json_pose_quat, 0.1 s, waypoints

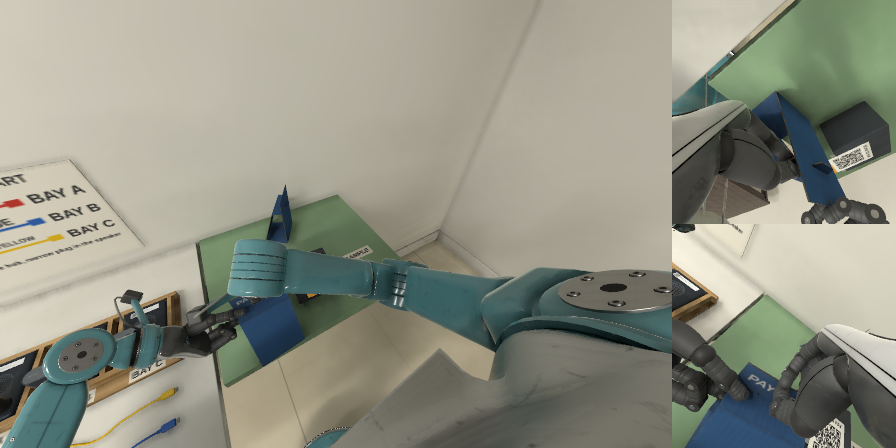R 434 -32 161, 1 10 -100, 100 -10 0, 0, tips 17 40 109, 22 43 98, 6 45 63. L 416 7 131, 1 -100 0, 18 0 98, 0, tips 16 -41 124, 17 -51 125, 6 -45 62. Base. Camera 128 -45 593, 62 -40 -68, -54 -84 0
{"right": {"position": [0.434, -0.032, 0.161], "rotation": [0.034, -0.740, -0.671, -0.034], "gripper": 0.000, "thumb": [0.017, 0.040, 0.109], "index": [0.022, 0.043, 0.098], "middle": [0.006, 0.045, 0.063]}, "left": {"position": [0.416, 0.007, 0.131], "rotation": [0.704, 0.705, 0.067, -0.058], "gripper": 0.000, "thumb": [0.016, -0.041, 0.124], "index": [0.017, -0.051, 0.125], "middle": [0.006, -0.045, 0.062]}, "base": [0.000, 0.000, 0.000]}

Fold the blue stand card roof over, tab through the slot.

{"right": {"position": [0.434, -0.032, 0.155], "rotation": [0.034, -0.739, -0.672, -0.029], "gripper": 0.004, "thumb": [0.018, 0.030, 0.107], "index": [0.018, 0.064, 0.108], "middle": [0.006, 0.043, 0.070]}, "left": {"position": [0.416, 0.006, 0.130], "rotation": [0.704, 0.704, 0.071, -0.061], "thumb": [0.024, -0.070, 0.110], "index": [0.022, -0.025, 0.112]}}
